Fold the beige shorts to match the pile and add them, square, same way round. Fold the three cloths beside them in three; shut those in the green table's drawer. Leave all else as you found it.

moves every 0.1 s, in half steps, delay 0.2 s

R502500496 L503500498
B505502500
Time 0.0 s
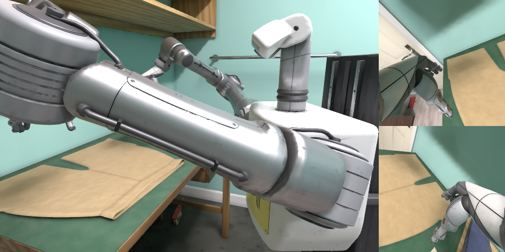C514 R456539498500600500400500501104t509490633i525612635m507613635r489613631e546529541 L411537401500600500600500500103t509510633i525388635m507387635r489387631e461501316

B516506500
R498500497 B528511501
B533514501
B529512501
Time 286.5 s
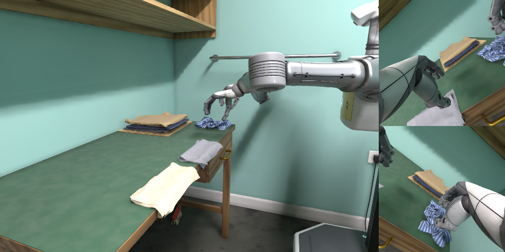C514 R549558593472595509409470530038t514524634i525578635m507578635r488578631e647524647 L529561541473596512587529460064t512489634i525409635m507409635r489409631e555508436

R532494583498500497500 L532498583499502498500e498502592
R530494581 L530500581e501504585
R527496574500500497500 L526498575
R522494563 L523498564500502500500
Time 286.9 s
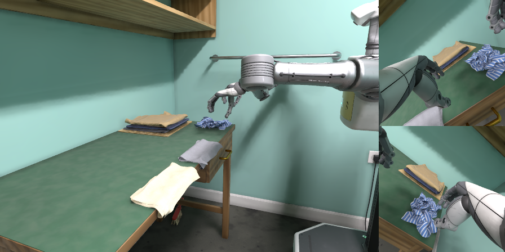C514 R555557610473596508409472530038t514524634i525578635m507578635r488578631e662519654 L535561559475596511587527458064t512489634i525409635m507409635r489409631e553509455

R519494548 L519498548
R514496534499500498500 L514500534500502497500
R508496519 L507498517
hold
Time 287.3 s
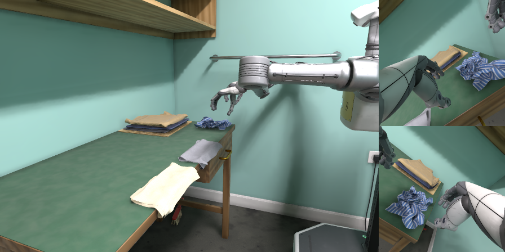C514 R560557624475596508408473530038t514524634i525578635m507578635r488578631e674515658 L540561573476596511587526457064t512489634i525409635m507409635r489409631e555510469

hold
L502498496
hold
hold
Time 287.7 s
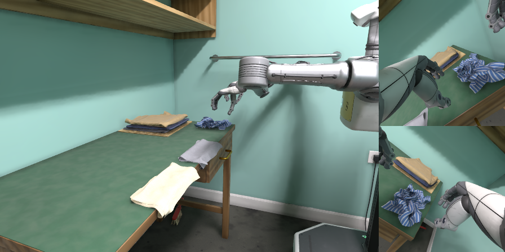C514 R561556627475597508408474530038t514524634i525578635m507578635r488578631e676514658 L541561576477597511587525457064t512489634i525409635m507409635r489409631e555510471

R499498496
R498498494 L501498494
hold
hold
hold
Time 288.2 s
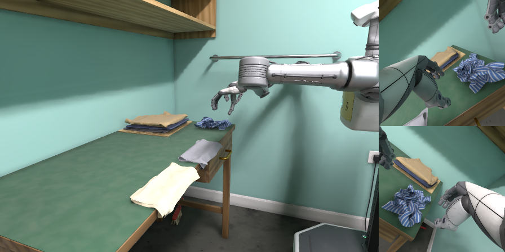C514 R561556627475597508408474530038t514524634i525578635m507578635r488578631e675514658 L541561575477597511587525457064t512489634i525409635m507409635r489409631e555510471

L507504503502498503500
L516510508503498508500
L525518514505498511500
L529522516506496515500e508524536
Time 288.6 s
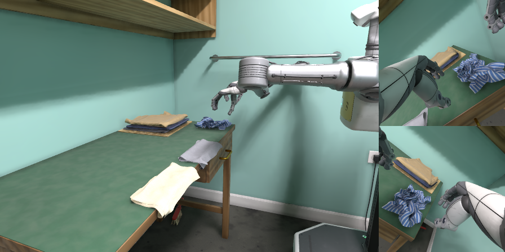C514 R560556626475597508408474530038t514524634i525578635m507578635r488578631e675514658 L541562576476596512587527458064t512489634i525409635m507409635r489409631e555510471

L530528518507496517500e510528542
L528530519508496519500e512532541
L525534519509496516500
L523532518509496516500
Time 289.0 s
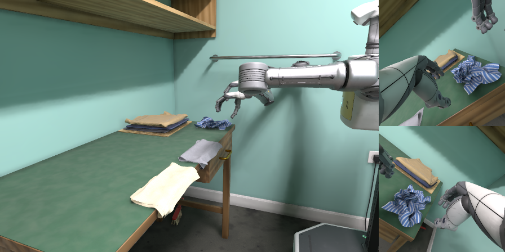C514 R561556626475597508408474530038t514524634i525578635m507578635r488578631e675514658 L546567580465593515584538461064t512489634i525409635m507409635r489409631e556515478

L520532518508494519500
L519536516508494519500
L516538516508496519500
L513538515507498517500e520534535
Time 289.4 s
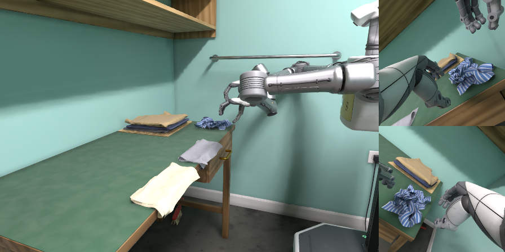C514 R560556626475597508408474530038t514524634i525578635m507578635r488578631e675514658 L550574584453586519580550467064t512489634i525409635m507409635r489409631e559523485

L508538514506498513500e519530531
L503538515506498508500e517530525
L499538516503500505500e515530518
L498540514502500506500e515528518
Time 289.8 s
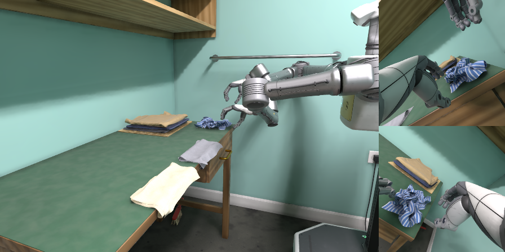C514 R560556627475597508408474530038t514524634i525578635m507578635r488578631e675514658 L552582588444580521575560471064t512489634i525409635m507409635r489409631e563530492

L497540510502500506500
L497540507502500506500
L500536503
L500532500
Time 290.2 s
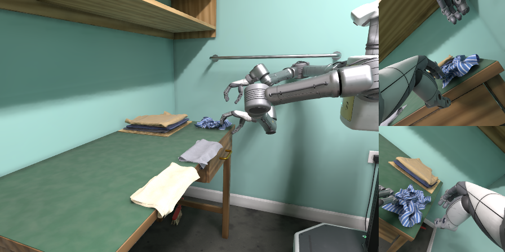C514 R560557627475597508408474530038t514524634i525578635m507578635r488578631e675514658 L551590591441577522572563472064t512489634i525409635m507409635r489409631e566536496

L500524497
L500518497
Le502502503
hold
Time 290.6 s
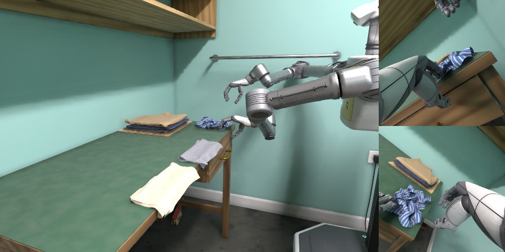C514 R560556626475597508408474530038t514524634i525578635m507578635r488578631e675514658 L550596592440577523571564472064t512489634i525409635m507409635r489409631e568541497

hold
R500498497
Lm500502501
R499498496 L499502491i500502501m500503501
R498498494 L496502483
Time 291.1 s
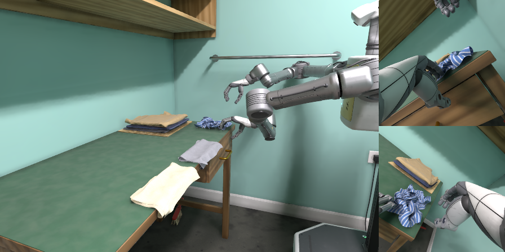C514 R561556626475597508408474530038t514524634i525578635m507578635r488578631e675514658 L551597592439576523571565472065t512489634i525408635m507407635r489409631e568541497

R498498490 L492504474
R498496487 L490504465i499503500
R498496487 L488502462m499505499e486496473
R496498488 L489502464i499504500e486494473
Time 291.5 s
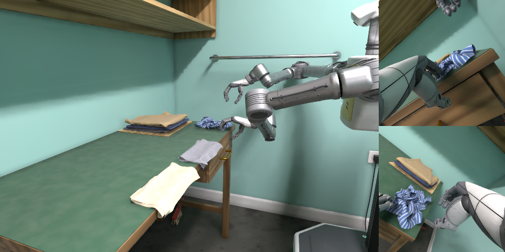C514 R560556625475597508408474530038t514524634i525578635m507578635r488578631e674515658 L550597589440576523571565472066t512489634i525407636m507407636r489409631e567541495

R496500488 L489502464e487494475
R496498488 L491504463i499504500e488498472
R496496488 L489504464m499505500e488498472
R496498488 L489504464e489498474
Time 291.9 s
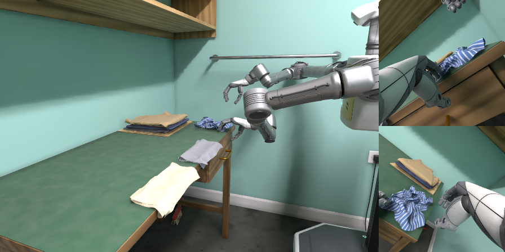C514 R559556623475597508408474530038t514524634i525578635m507578635r488578631e673515657 L548597582440576523571565472065t512490634i525408636m507408635r489409631e564540490

R496500488 L488504462e488498469
R496498488 L488504462i500504499e489498471
R498498487 L488504462i500504499m499505499e489496471
R498498487 L491504463e490496473
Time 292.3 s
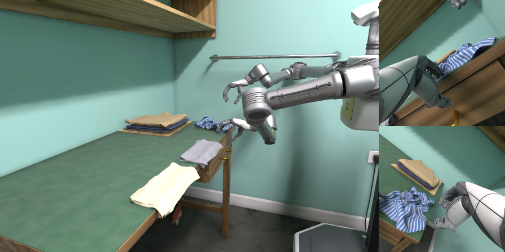C514 R559556621475597508408474530038t514524634i525578635m507578635r488578631e671516657 L546597576440576524571565472065t512490634i525408636m506408635r489409631e562539484

R496498488 L491504463m499506499e490496468
R496498488 L489504464e491498470
R496498488 L488504462e491496470
R496498488 L489504464i499503501e492496471
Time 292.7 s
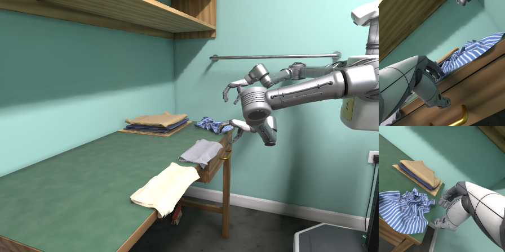C514 R558556619475597508408474530038t514524634i525578635m507578635r488578631e669516657 L544596569440576524571565472064t512490634i525410635m506409635r489409631e559538478

R496498488 L491504463m500505501e492496471
R496498488 L491504463e493496473
R496498488 L488504462i499503500
R496498488 L488504462
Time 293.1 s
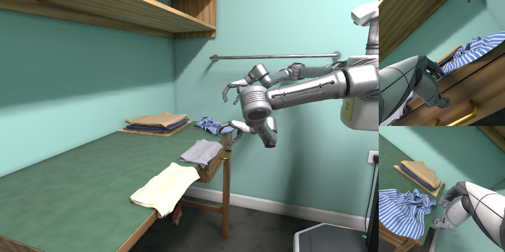C514 R557556617475597508408474530038t514524634i525578635m507578635r488578631e668517656 L543596563440576523571565472064t512490634i525409636m507409635r489409631e558537472

R496498488 L488504462
R498498487 L491504463m499505499
R496498488 L490504465i499502500e496496473
R498498490 L491504470e496492476
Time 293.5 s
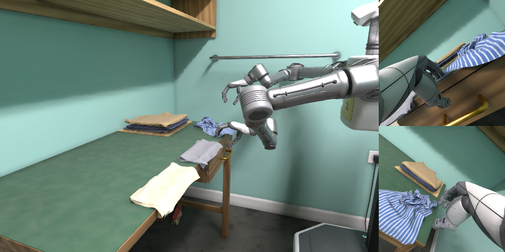C514 R556556615475597508408474530038t514524634i525578635m507578635r488578631e666517656 L541596556440576523571565472064t512490634i525410636m507409636r489409631e557536466

R499498491 L492504474e497494482
R500498493 L496504481i500502500e498498487
L498504487e500502493
Li500502500e499500496
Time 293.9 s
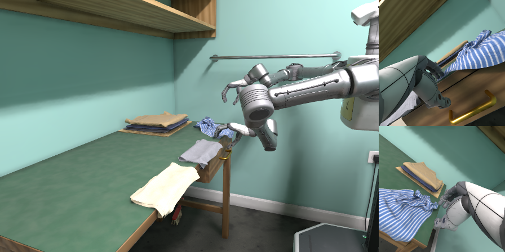C514 R556556614475597508408474530038t514524634i525578635m507578635r488578631e664518655 L539596551440576523571565472064t512490634i524409636m507409635r489409631e556534461

L498504494
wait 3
R500500497t500499500i500501500r500501500
R508504494502500503500t499496500i500504500m500504500r500504500
R516510491502500506500t499492500i500508500m500507500r500507500 L499500496
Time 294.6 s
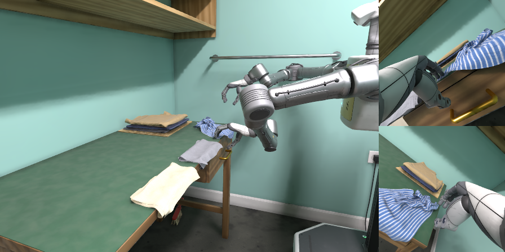C514 R556556614475597508408474530038t514524634i525578635m507578635r488578631e664518655 L539596551439576523571565472064t512490634i525409635m507409635r489409631e556534461

R524516486504500509500t498490500i500510500m500510500r500510500 L499498496
R529524482505500511500t498489500i500511500m500511500r500511500 L498496497
R531528481504500512500t498489500i500511500m500511500r500511500e518532502 L499496496
R531530481504500512500t499492500m500508500r500508500e522530504 L500494497i500501500
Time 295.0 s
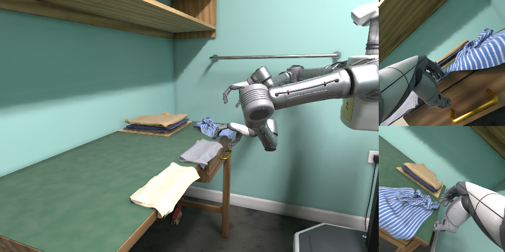C514 R559559612471595510410469530055t513515634i525587636m507587635r488587631e666520656 L539596550440576523571565472063t512490634i525410635m506410635r489409631e556534460

R527532483505500514500 L500492497
R523536484505500514500 L502492499i500499500m499501500
R517538486505500514500 L502492499i500498500m500497500
R511540485506500515500 L502492499
